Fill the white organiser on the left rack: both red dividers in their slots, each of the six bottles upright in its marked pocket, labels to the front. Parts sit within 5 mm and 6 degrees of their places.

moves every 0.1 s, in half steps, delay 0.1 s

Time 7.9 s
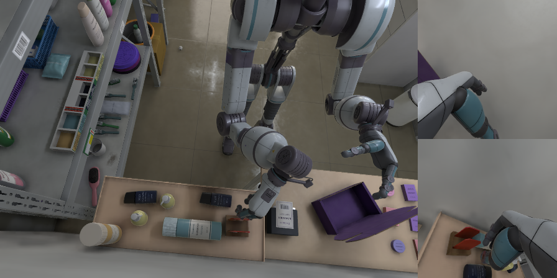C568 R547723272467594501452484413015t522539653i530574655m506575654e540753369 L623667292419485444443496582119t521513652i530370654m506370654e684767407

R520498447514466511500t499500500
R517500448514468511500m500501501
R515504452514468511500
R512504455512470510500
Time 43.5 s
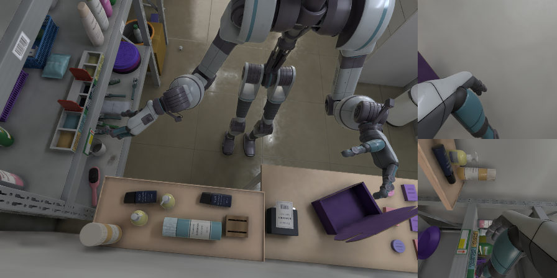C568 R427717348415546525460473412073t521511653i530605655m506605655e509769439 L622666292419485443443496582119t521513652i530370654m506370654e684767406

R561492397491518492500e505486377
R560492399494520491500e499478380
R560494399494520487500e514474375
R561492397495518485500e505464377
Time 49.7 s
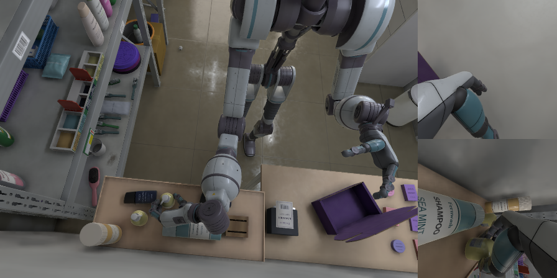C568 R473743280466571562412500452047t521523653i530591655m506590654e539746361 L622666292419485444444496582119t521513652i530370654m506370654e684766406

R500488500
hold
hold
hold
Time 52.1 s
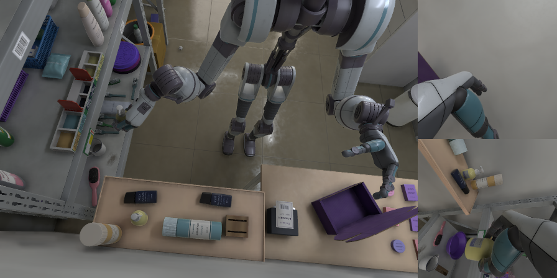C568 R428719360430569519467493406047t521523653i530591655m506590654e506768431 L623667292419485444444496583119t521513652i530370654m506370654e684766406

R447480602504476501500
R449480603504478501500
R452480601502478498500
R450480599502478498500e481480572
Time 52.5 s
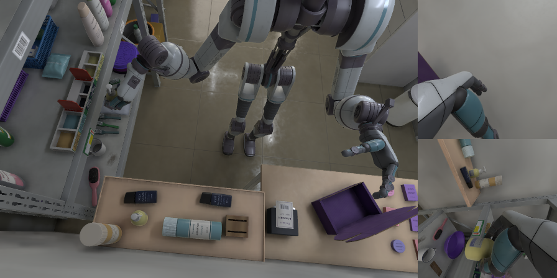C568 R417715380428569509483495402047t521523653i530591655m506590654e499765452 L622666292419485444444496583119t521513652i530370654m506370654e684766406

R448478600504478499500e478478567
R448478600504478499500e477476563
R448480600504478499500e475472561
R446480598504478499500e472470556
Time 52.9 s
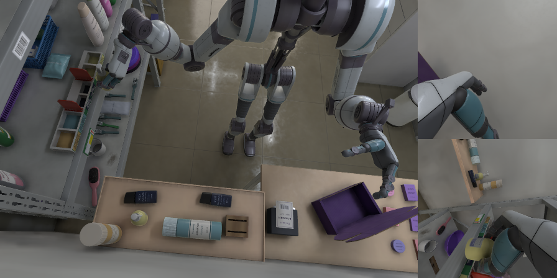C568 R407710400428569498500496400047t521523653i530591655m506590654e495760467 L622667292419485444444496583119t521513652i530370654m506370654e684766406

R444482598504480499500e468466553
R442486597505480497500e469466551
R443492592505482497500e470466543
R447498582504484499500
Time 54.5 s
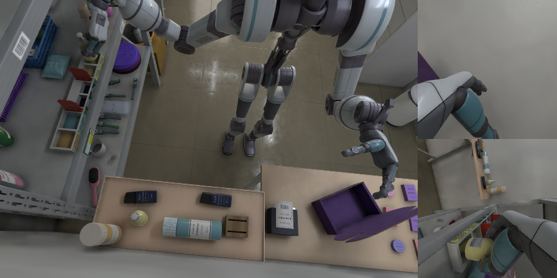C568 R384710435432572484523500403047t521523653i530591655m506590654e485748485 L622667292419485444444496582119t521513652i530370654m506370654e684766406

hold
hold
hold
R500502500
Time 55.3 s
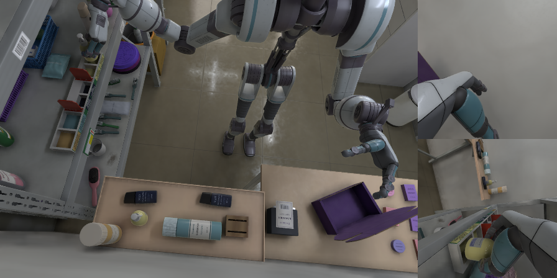C568 R385711435433572484524501403047t521523653i530591655m506590654e485748485 L622667292419485444444496582119t521513652i530370654m506370654e684766406

R500510500
R500512500
R502512498
R502512500
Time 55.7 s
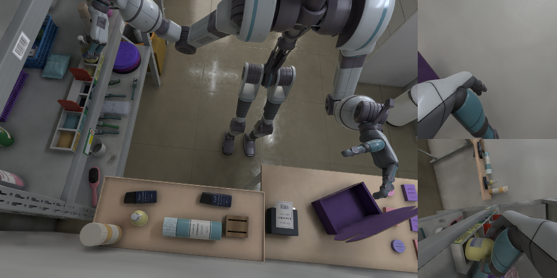C568 R384714435433572484524501403047t520524653i530591655m506590655e487749485 L622667292419485444444496582119t521513652i530370654m506370654e684766406

R500510500
R500512500e506508491
R500512500
R500512498t502518497i500487497
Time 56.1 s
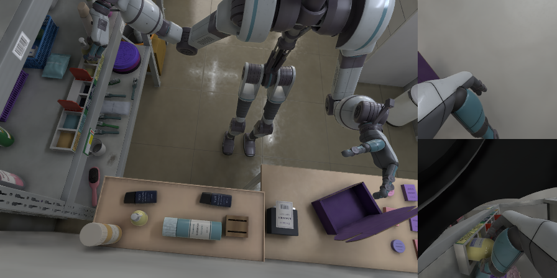C568 R384716435433572484524501403047t520524653i530591655m506590655e488750485 L622667292419485444443496582119t521513652i530370654m506370654e684766406

R500510498
R502510500
R502510502
R500510500
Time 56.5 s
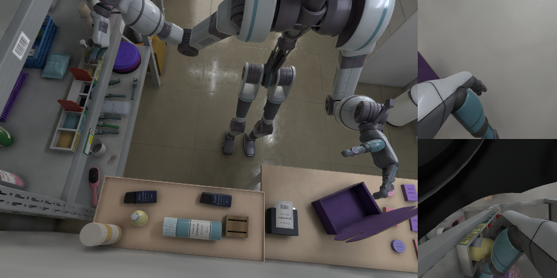C568 R385719435433572484524501403047t520523653i530591655m506590655e490751484 L622666292419485444443496582119t521513652i530370654m506370654e684766406

R500506500
hold
R500498500
hold
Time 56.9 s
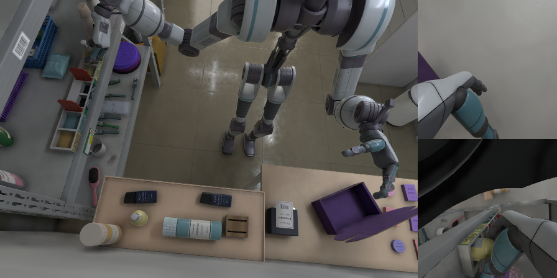C568 R385719435432572484524501403047t520523653i530590655m506590654e490752484 L623667292419485444444496582119t521513652i530370654m506370654e684766406

hold
R500500500
hold
hold
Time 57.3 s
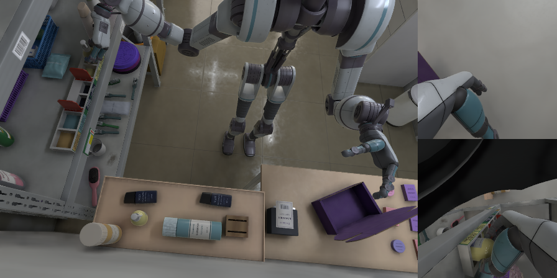C568 R384719435433572484524501403047t520523653i530590655m506590654e490752484 L622667292419485444443496582119t521513652i530370654m506370654e684766406

Rt501510499i500493499m500497500
Rt500501500i500499500m500499500
Rt500499500i500501500m500501500
hold
Rt500500499i500501500m500502500
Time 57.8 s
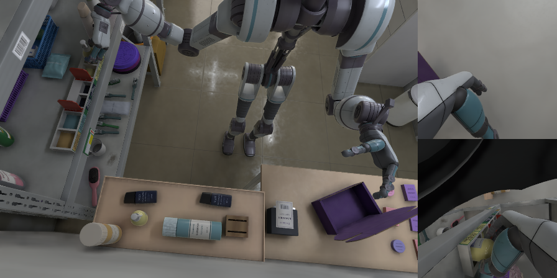C568 R384719435433572484524501403049t520521653i530591655m506590655e490752484 L622666292419485444444496582119t521513652i530370654m506370654e684766406

Ri500501500
Rt500496500i500505500m500505500
Rt501492501i500509500m500509500
hold
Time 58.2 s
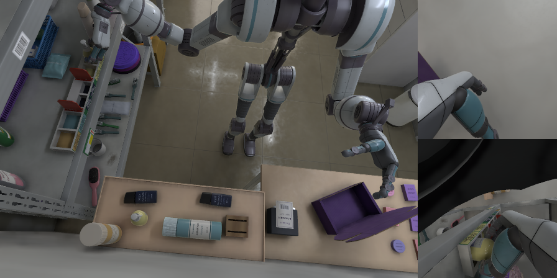C568 R384719435433572484524501403053t520520653i530593655m506593655e490752484 L622667292419485444444496582119t521513652i530370654m506370654e684766406

Rt501497500
Ri499501500
Rt500502500
R504496501
R515486505
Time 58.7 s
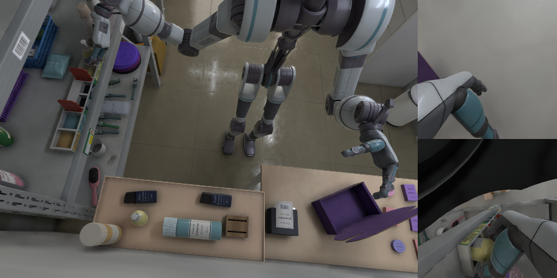C568 R385719435433572484524501403066t521515653i530601655m506601655e490752484 L622667292419485444444496582119t521513652i530370654m506370654e684766406

R528474503
R541464495
R549464478500500498500
R551474454501500496500
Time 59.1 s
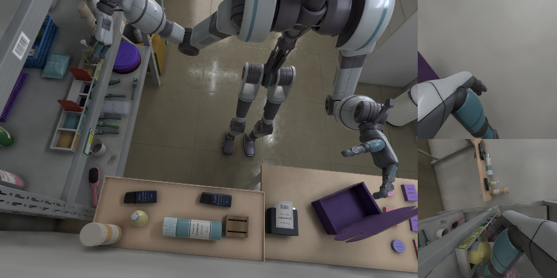C568 R390715435433572484524501403065t521515653i529601655m506601655e491751485 L622666292419485444443496582119t521513652i530370654m506370654e684766406

R545486431499502492500e492506478
R540500414498504486500e485508467
R535510403500504480500e476504461
R530516398500504478500e472500461
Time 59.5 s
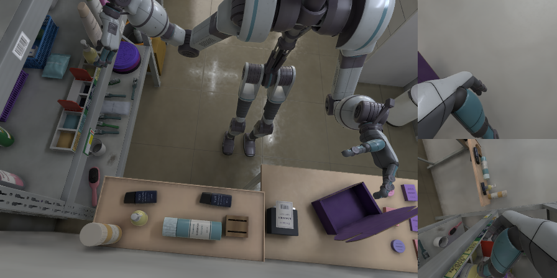C568 R399711422436576485522500402065t521515653i529601655m506601655e489752482 L623666292419485444443496582119t521513652i530370654m506370654e684766406

R527518395500504476500e469500458
R525522395498504475500e468496460
R521524392498502475500e463482489
R519524394498502475500e461476493
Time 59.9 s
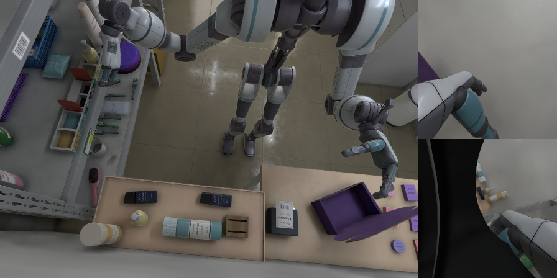C568 R406716401449585488518497402065t521516653i529601655m506601655e483752474 L622667292419485444443496582119t521513652i530370654m506370654e684767407

R518524396500502476500e460482473
R517524393498504475500
R517524389500504476500
R515522389500502476500
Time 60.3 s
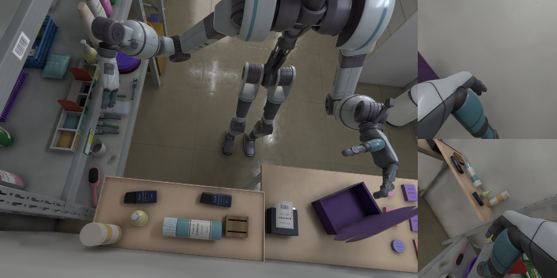C568 R410721380464593490515495401065t521516653i529601655m506601655e475748469 L622666292419485444443496582119t521513652i530370654m506370654e684766407

R515520391500502478500
R513520393500502478500e470492428
R513518393500502478500e471490424
R513518391500502476500e473488422
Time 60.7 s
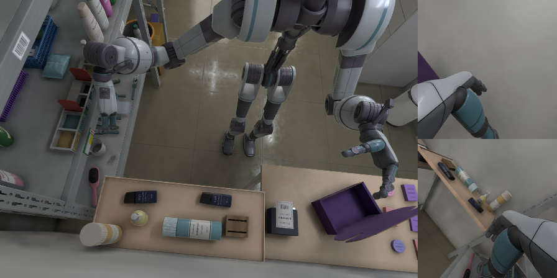C568 R414726358480598492512495401065t521516653i529601655m506601655e467745456 L622667292419485444443496582119t521513652i530370654m506370654e684766406

R515516389502502478500e475486423
R515516389502502478500
R515516389502502478500
R515516389502502478500
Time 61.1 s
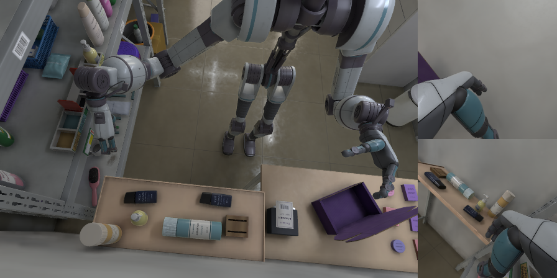C568 R418729336496600495509496400065t521516653i529601655m506601655e462742440 L622667292419485444443496582119t521513652i530370654m506370654e684766406

R513514389502502478500
R515516389502502478500e496484408
R515518389502504478500
R517522389502504478500
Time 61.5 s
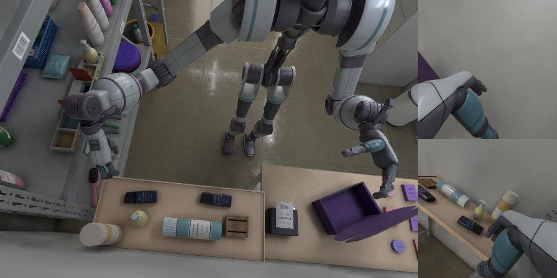C568 R422733313512599499507498400065t521516653i529601655m506601655e458737422 L622666292419485444443496582119t521513652i530370654m506370654e684766406

R519524394501502482500
R519528404500502486500
R517530424502502490500
R515530450
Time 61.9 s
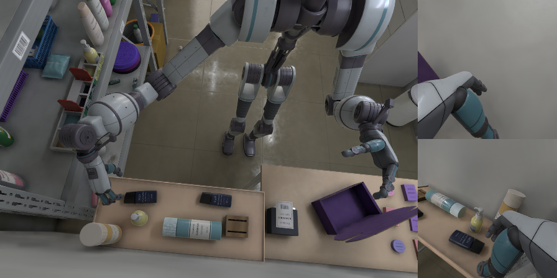C568 R427738292525597502505500400065t521516653i529601655m506601655e459733405 L622667292419485444443496582119t521513652i530370654m506370654e684767406

R511524473
R506514491
hold
R498500500498500500500
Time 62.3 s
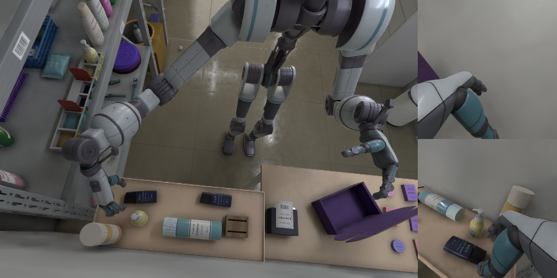C568 R430742285527596502504501400065t521516653i529601655m506601655e461733400 L623667292419485444443496582119t521513652i530370654m506370654e684767406

R500502500
hold
hold
hold
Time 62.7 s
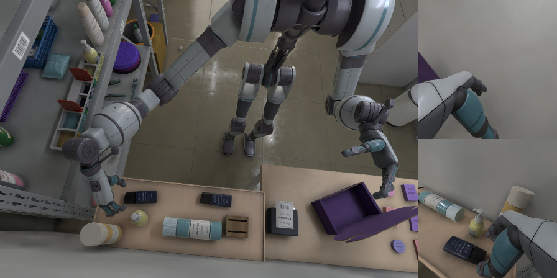C568 R430742285527596501504500400065t521516653i529601655m506601655e462734400 L622667292419485444443496582119t521513652i530370654m506370654e684767406

hold
hold
R500502500
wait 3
R504512501
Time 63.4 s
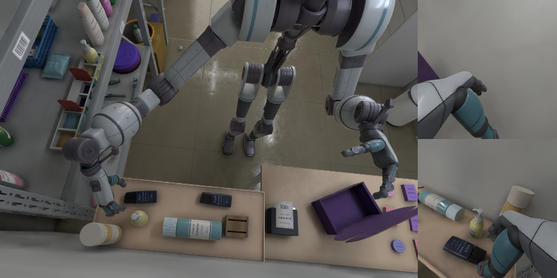C568 R430743285527596501504500400065t521516653i529601655m506601655e462734400 L622667292419485444444496582119t521513652i530370654m506370654e684767406

R508524499502500500500
R512538500
R512542500e520520503
R512546500e521522506
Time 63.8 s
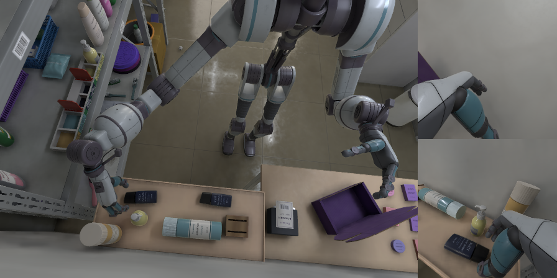C568 R431748285527596502504501400065t521516653i529601655m506601655e463735401 L623667292419485444444496582119t521513652i530370654m506370654e684767406

R512540500
R510532500
R508524501
hold
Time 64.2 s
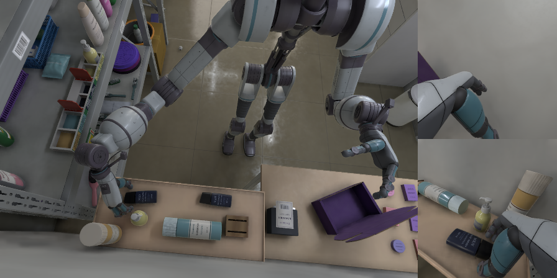C568 R433756285527596502504501400065t521516653i529601655m506601655e466739402 L622667292419485444444496582119t521513652i530370654m506370654e684766406

hold
hold
Rt500503500i500497500m500496500
Rt500504500i500495500m500495500
Rt500504500m500495500
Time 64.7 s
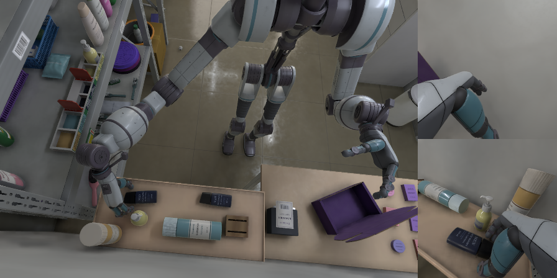C568 R434756286527596502504501400064t521516654i529600655m506600655e467740403 L623667292419485444444496582119t521513652i530370654m506370654e684766406

Rt500504500i500495500m500495500
Rt500504500i500495500m500495500
Rt500504500i500495500m500495500
Rt500504500i500495500m500495500
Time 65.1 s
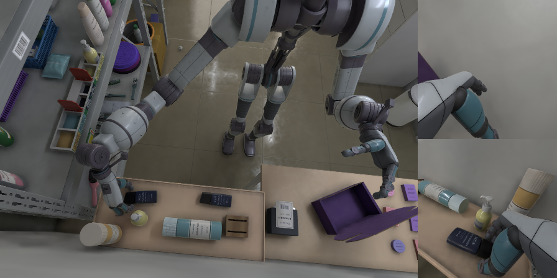C568 R434756286527596502504501400053t521521654i529594655m506594655e467740403 L622667292419485444444496582119t521513652i530370654m506370654e684766406

Rt500504500i500495500m500495500
Rt500505500i500495500m500495500
Rt500500499i500494500m500494500
Rt501512498i500493499m500497499
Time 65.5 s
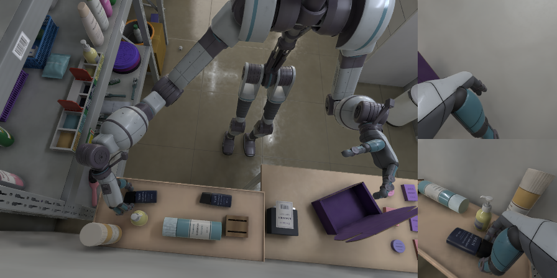C568 R434756285527596502504501400044t521524654i529589655m506588655e467739403 L622667292419485444444496582119t521513652i530370654m506370654e684766406

R500502500t502525494i500486496m500494497
Rt503536490i500481494m501492496
Rt503534491m501490496
R500496498t503534491i500479494m501488497
